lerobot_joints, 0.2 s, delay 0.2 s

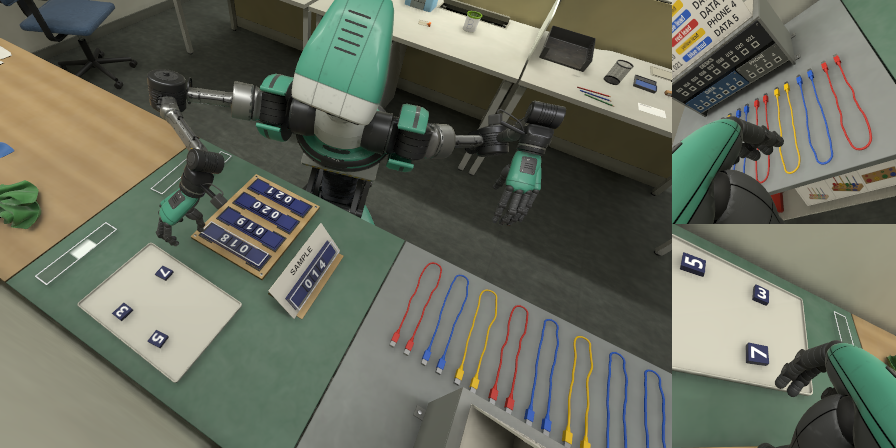R joints 142 67 -110 120 68 -92 89, 555 -298 80, -1 0 -100, 77 -64 -1, 53, tips 15 13 124, 23 80 126, 6 80 125, -10 40 66, -21 40 59. L joints 131 123 -57 125 109 -100 6, 301 459 216, 0 0 -100, -100 0 0, 96, tips 15 12 123, 21 -106 124, 4 -106 125, -13 -107 122, -28 -104 102. Torso joints 85. Base. Camera 941 137 821, -59 -8 -81, -25 96 9
{"right_j1.pos": 142.0, "right_j2.pos": 66.8, "right_j3.pos": -110.2, "right_j4.pos": 119.6, "right_j5.pos": 67.8, "right_j6.pos": -92.0, "right_j7.pos": 89.4, "right_grip.pos": 55, "right_thumb_x.pos": 14.8, "right_thumb_y.pos": 12.7, "right_thumb_z.pos": 124.5, "right_index_x.pos": 23.4, "right_index_y.pos": 80.3, "right_index_z.pos": 125.6, "right_middle_x.pos": 6.5, "right_middle_y.pos": 80.4, "right_middle_z.pos": 125.4, "right_ring_x.pos": -10.0, "right_ring_y.pos": 40.2, "right_ring_z.pos": 66.0, "right_little_x.pos": -21.1, "right_little_y.pos": 39.6, "right_little_z.pos": 59.0, "left_j1.pos": 131.3, "left_j2.pos": 122.8, "left_j3.pos": -57.0, "left_j4.pos": 124.5, "left_j5.pos": 108.5, "left_j6.pos": -99.7, "left_j7.pos": 6.0, "left_grip.pos": 100, "left_thumb_x.pos": 15.1, "left_thumb_y.pos": 12.0, "left_thumb_z.pos": 123.1, "left_index_x.pos": 21.1, "left_index_y.pos": -105.7, "left_index_z.pos": 124.2, "left_middle_x.pos": 4.0, "left_middle_y.pos": -106.3, "left_middle_z.pos": 125.3, "left_ring_x.pos": -12.5, "left_ring_y.pos": -106.9, "left_ring_z.pos": 121.6, "left_little_x.pos": -28.1, "left_little_y.pos": -104.4, "left_little_z.pos": 102.2, "t1.pos": 84.9, "forward.pos": 0.0, "left.pos": 0.0, "turn_left.pos": 0.0}

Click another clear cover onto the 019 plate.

{"right_j1.pos": 139.8, "right_j2.pos": 64.2, "right_j3.pos": -112.5, "right_j4.pos": 98.8, "right_j5.pos": 65.5, "right_j6.pos": -97.4, "right_j7.pos": 96.6, "right_grip.pos": 55, "right_thumb_x.pos": 14.8, "right_thumb_y.pos": 12.8, "right_thumb_z.pos": 124.5, "right_index_x.pos": 23.5, "right_index_y.pos": 80.2, "right_index_z.pos": 125.6, "right_middle_x.pos": 6.5, "right_middle_y.pos": 79.9, "right_middle_z.pos": 125.4, "right_ring_x.pos": -10.0, "right_ring_y.pos": 40.2, "right_ring_z.pos": 66.2, "right_little_x.pos": -21.6, "right_little_y.pos": 39.5, "right_little_z.pos": 58.3, "left_j1.pos": 131.3, "left_j2.pos": 122.8, "left_j3.pos": -56.9, "left_j4.pos": 124.5, "left_j5.pos": 108.5, "left_j6.pos": -99.8, "left_j7.pos": 6.0, "left_grip.pos": 100, "left_thumb_x.pos": 15.1, "left_thumb_y.pos": 12.0, "left_thumb_z.pos": 123.1, "left_index_x.pos": 21.1, "left_index_y.pos": -105.7, "left_index_z.pos": 124.2, "left_middle_x.pos": 4.0, "left_middle_y.pos": -106.3, "left_middle_z.pos": 125.3, "left_ring_x.pos": -12.5, "left_ring_y.pos": -106.9, "left_ring_z.pos": 121.6, "left_little_x.pos": -28.1, "left_little_y.pos": -104.4, "left_little_z.pos": 102.2, "t1.pos": 84.7, "forward.pos": 0.0, "left.pos": 0.1, "turn_left.pos": 0.0}
